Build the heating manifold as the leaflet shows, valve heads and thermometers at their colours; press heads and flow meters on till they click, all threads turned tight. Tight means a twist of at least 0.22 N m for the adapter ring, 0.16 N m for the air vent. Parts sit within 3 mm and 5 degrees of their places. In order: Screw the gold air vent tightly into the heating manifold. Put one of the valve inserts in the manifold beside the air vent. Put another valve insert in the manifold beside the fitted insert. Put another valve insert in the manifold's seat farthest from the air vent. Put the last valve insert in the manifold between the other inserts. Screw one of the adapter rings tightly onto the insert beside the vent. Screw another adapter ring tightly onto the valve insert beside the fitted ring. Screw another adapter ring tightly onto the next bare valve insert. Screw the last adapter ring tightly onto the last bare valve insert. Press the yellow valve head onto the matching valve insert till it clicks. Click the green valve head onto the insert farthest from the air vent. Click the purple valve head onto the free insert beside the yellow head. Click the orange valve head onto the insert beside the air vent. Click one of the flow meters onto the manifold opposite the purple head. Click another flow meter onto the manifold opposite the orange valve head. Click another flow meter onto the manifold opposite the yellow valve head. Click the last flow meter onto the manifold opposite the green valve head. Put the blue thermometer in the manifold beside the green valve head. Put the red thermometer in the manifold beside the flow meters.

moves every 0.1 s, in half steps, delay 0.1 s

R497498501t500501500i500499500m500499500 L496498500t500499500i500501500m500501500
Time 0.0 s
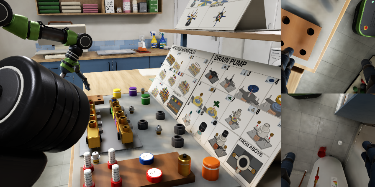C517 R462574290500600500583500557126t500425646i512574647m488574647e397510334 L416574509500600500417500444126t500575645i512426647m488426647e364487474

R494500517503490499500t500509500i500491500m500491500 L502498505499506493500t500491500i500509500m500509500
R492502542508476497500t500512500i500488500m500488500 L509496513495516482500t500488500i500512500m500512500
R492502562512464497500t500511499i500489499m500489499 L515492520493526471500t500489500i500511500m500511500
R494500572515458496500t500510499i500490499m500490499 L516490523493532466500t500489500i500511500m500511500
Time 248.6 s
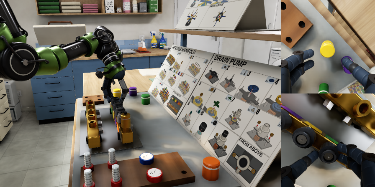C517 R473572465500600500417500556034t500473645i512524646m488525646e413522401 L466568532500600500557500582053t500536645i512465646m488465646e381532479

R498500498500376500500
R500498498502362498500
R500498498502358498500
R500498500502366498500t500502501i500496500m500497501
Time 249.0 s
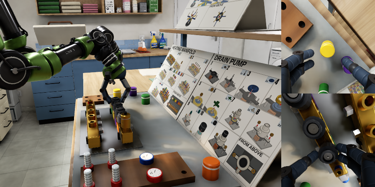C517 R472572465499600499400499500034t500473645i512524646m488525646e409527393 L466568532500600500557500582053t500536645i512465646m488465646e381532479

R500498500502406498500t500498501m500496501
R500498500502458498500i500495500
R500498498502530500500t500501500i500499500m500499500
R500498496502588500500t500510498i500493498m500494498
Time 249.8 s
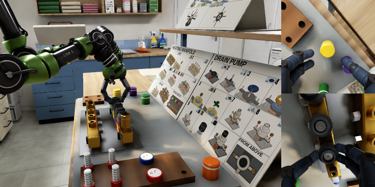C517 R473572465499600501400499498028t500476644i512521646m488521646e409527393 L467568532500600500557500582053t500536645i512465646m488465646e381532479

R498496496498598498500t500505499i500495499m500496499
R500496496498544498500t500499500i500501500m500501500
R500498496498470500500t500498500i500502500m500502500
R500498498500412500500t500497500i500503500m500503500
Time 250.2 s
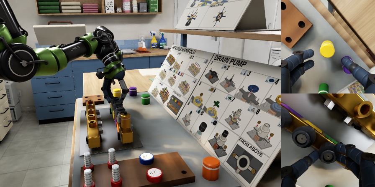C517 R473572465500600500416500555031t500475645i512523647m488523646e412523400 L467568532500600500557500582053t500536645i512465646m488465646e381532479

R498498498500376500500m500502500
R498498498500362498500
R498498498500358498500
R500498500502366498500t500503501i500496500m500496500
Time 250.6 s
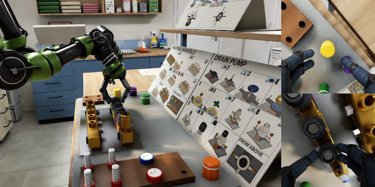C517 R472572465499600499400499500036t500472645i512525647m488525646e409527393 L466568532500600500557500582053t500536645i512465646m488465646e381532479

R500498500502404498500i500495500m500495500
R500498500504458498500t500499500i500495500
R498498498502530500500t500501500i500499500m500499500
R500498496502588500500t500509497i500493498m500494498
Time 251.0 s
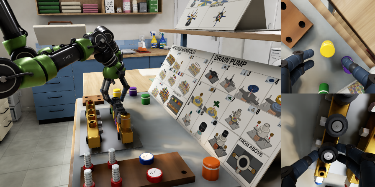C517 R472572465500600500417500444033t500473645i512522647m488523647e407529387 L466568532500600500557500582053t500536645i512465646m488465646e381532479

R500498498500624500500t500518494i500487495m500487495
R500500498500638498500t500523492i500483494m500482494
R500498498500642498500t500521492
R500498496500636498500t500516495i500488496m500487496
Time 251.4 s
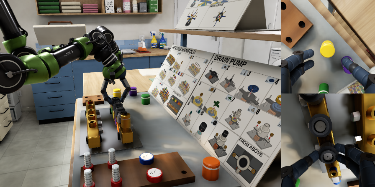C517 R472572465499600500400499498028t500476644i512520646m488522646e409527393 L466568532500600500557500582053t500536645i512465646m488465646e381532479

R500498496500596498500t500505499i500496499m500495499
R500498496498542500500t500498500i500501500m500501500
R500498498498470500500t500497500i500502500m500502500
R500498498498412500500t500497500i500502500m500502500
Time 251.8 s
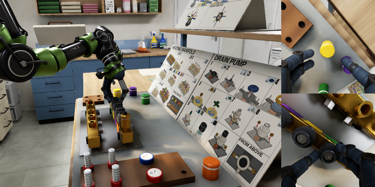C517 R473572465500600500416500555031t500475645i512523646m488524647e412523400 L466568532500600500557500582053t500536645i512465646m488465646e381532479

R498500498500376500500
R498498498500362500500
R498498500502358500500t500501500
R500498500502364498500t500502501i500496500m500495500
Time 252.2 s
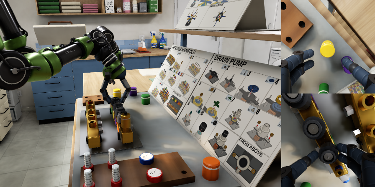C517 R473572465499600499400499500035t500473645i512524647m488525647e409527393 L466568532500600500557500582053t500536645i512465646m488465646e381532479

R500498500504404498500t500499501i500495500
R500498500504458498500i500495500m500495500
R498498498502530498500t500504499i500497499m500497499
R500498498500588500500t500513496i500491497m500491497
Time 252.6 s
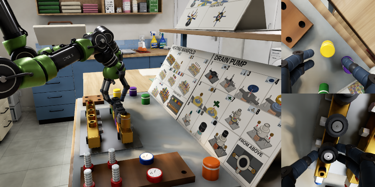C517 R472572465500600500417500444033t500472646i512522647m488522647e407529387 L466568532500600500557500582053t500536645i512465646m488465646e381532479

R500498498500624500500t500521493i500485495m500485495
R500498498502640498500t500522492i500484495m500482494
R498498498500644498500i500484494m500481493
R498496498500638498500t500516495i500487496m500486495
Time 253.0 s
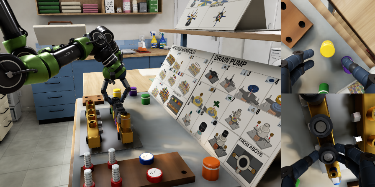C517 R473572465499600500400499497028t500476644i512520646m488522647e409527393 L467568532500600500557500582053t500536645i512465646m488465646e381532479

R500496498498598498500t500505499i500496499m500495499
R500496498498544498500t500499500i500501500m500501500
R500498498500472500500t500498500i500502500m500502500
R500498498500414500500t500497500i500503500m500503500
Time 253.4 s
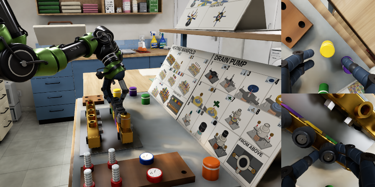C517 R472572465500600500417500555030t500475645i512522646m488523647e413523401 L466568532500600500557500582053t500536645i512465646m488465646e381532479

R500498498500376500500
R498498498500362498500
R498498500500358498500t500501500
R498498500502366498500t500503501i500496500m500495500
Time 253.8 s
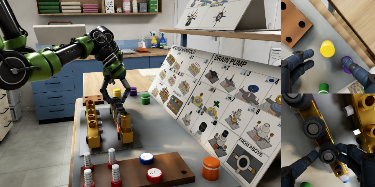C517 R473572465499600499400499500036t500472645i512524647m488525647e409527393 L466568532500600500557500582053t500536645i512465646m488465646e381532479

R500498500502406498500t500501501i500495500m500494500
R500498500504458498500t500498500i500495500
R500498498502530500500t500501500i500499500m500499500
R500498496502586500500t500510497i500493497m500493497
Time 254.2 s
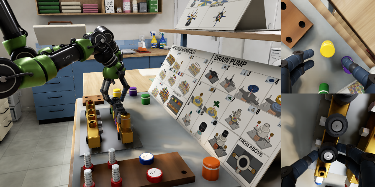C517 R472572465500600499418500443033t500473646i512523647m488522647e407529387 L466568532500600500557500582053t500536645i512465646m488465646e381532479

R500500498500624500500t500519494i500486495m500487495
R500500498500640498500t500523491i500483494m500482493
R500498498500644498500t500519493i500486495m500484494
R500496496500636498500t500514496i500489497m500488497
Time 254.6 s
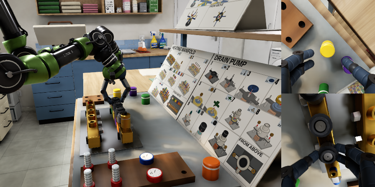C517 R473572465499600500400499498028t500476644i512521646m488521646e409527393 L466568532500600500557500582053t500536645i512465646m488465646e381532479

R500496496498596498500t500504499i500496499m500496499
R500496496498544498500t500499500i500501500m500501500
R500498496498470500500t500497500i500502500m500502500
R500498498500412500500t500497500i500502500m500502500
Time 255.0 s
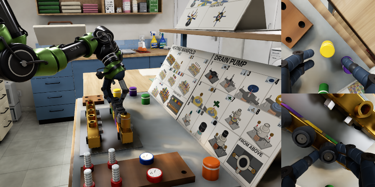C517 R473572465500600500417500555030t500475645i512523646m488523647e413523401 L466568532500600500557500582053t500536645i512465646m488465646e381532479

R498500498500376500500
R498498498500362500500t500501500
R498498498500358500500t500501500
R500498500502364498500t500502501i500496500m500495500
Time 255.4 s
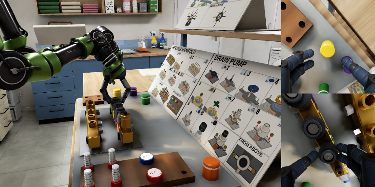C517 R472572465499600499401499490035t500473645i512525646m488525647e408528391 L466568532500600500557500582053t500536645i512465646m488465646e381532479

R500498500502404498500t500498501i500495500m500494500
R500498500504456498500
R500498498502528498500t500503499m500496498
R500498496502586500500t500513496i500491497m500490496
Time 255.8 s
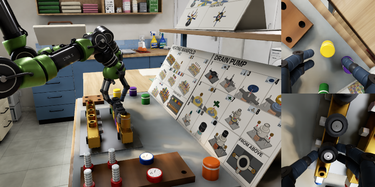C517 R472572465500600499418499443033t500472645i512523647m488522647e407529387 L466568532500600500557500582053t500536645i512465646m488465646e381532479

R500498498500624500500t500521493i500485495m500484494
R500498498500640498500t500522492i500484494m500482493
R500498498500644498500t500518494i500486495m500483494
R500498496500636498500t500513496i500489497m500487496
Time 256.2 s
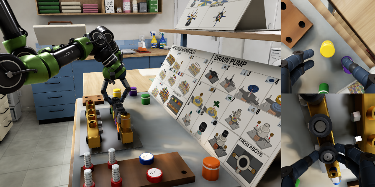C517 R472572465499600500400499498028t500476644i512520646m488522646e409527393 L467568532500600500557500582053t500536645i512465646m488465646e381532479

R500496496498596498500t500504499i500496499m500495499
Rt500499500i500501500m500501500
Rt500497500i500502500m500502500
Rt500497500i500502500m500502500
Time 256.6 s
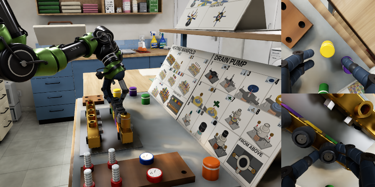C517 R473572465500600500417500556030t500475644i512522647m488523647e413523401 L466568532500600500557500582053t500536645i512465646m488465646e381532479

hold
Rt500501500
Ri500500499m500499499
hold
R498500498502476500500
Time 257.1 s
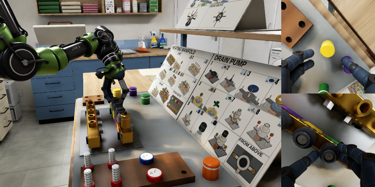C517 R473572465500600500418500557034t500474644i512524646m488526647e413522401 L466568532500600500557500582053t500536645i512465646m488465646e381532479

R498500498502432500500i500499500
R498500498500390500500
R498498498500366500500
R498498500500360498500
